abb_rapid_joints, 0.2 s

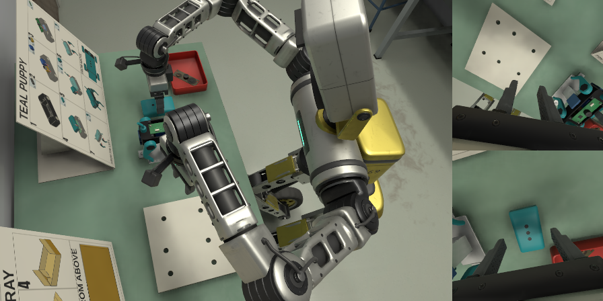R joints 107 46 -98 96 -78 93 -141, 463 -216 55, 0 0 -100, 18 -98 0, 80. L joints 122 32 -91 96 -62 103 -83, 402 117 185, 1 1 -100, 50 -86 0, 36. Torso joints 229. Base. Camera 423 457 888, -15 -50 -85, -99 10 11
T_ROB_R: MoveAbsJ [106.9,46.0,-97.9,96.0,-77.7,93.1,-140.7], vmax, fine, tool0;
T_ROB_R: g_MoveTo 80.3;
T_ROB_L: MoveAbsJ [121.9,32.3,-91.1,95.7,-61.6,102.8,-83.5], vmax, fine, tool0;
T_ROB_L: g_MoveTo 36.4;
Set_torso [229.1];
Set_base [0.0,0.0,0.0];

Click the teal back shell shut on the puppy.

T_ROB_R: MoveAbsJ [105.5,46.5,-100.2,97.1,-79.1,89.8,-140.5], vmax, fine, tool0;
T_ROB_L: MoveAbsJ [121.8,32.3,-91.2,95.9,-61.7,102.6,-83.3], vmax, fine, tool0;
Set_torso [231.0];
Set_base [-0.2,0.0,0.0];
